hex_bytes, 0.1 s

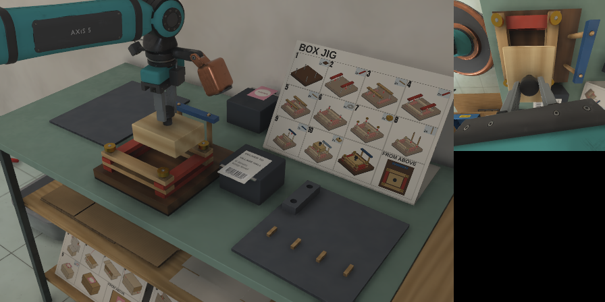R -142 535 1002, 0 100 -1, 43 0 90, 35. Base. Camera 730, 0 54 84, 100 1 0

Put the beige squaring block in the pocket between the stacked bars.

86680980E800800800C59800800800
